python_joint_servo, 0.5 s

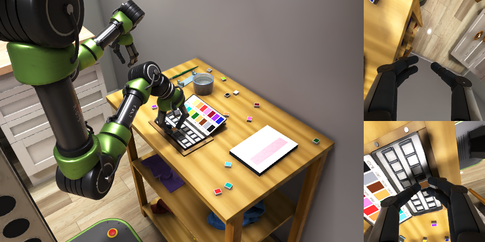R joints -34 -8 112 -30 -77 -130, 420 -60 34, 0 0 -100, -96 28 0, 11, tips 0 -15 145, 12 15 147, -12 11 146. L joints 12 12 94 -42 -108 -94, 501 381 66, 0 0 -100, -35 94 1, 25, tips 0 22 145, 12 -20 146, -12 -20 146. Torso joints 697. Base. Camera -32 -770 771, 43 63 -65, 79 -61 -6
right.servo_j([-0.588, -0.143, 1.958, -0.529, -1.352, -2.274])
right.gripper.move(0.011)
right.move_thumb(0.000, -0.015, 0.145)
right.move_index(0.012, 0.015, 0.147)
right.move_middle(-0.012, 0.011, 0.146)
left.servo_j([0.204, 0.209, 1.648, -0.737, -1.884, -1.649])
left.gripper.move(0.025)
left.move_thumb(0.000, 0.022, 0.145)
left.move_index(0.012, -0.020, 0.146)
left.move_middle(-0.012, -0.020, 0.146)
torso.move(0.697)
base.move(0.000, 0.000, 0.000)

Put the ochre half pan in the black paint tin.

right.servo_j([-0.565, -0.124, 1.930, -0.539, -1.358, -2.250])
right.gripper.move(0.000)
right.move_thumb(0.000, -0.013, 0.144)
right.move_index(0.012, 0.010, 0.145)
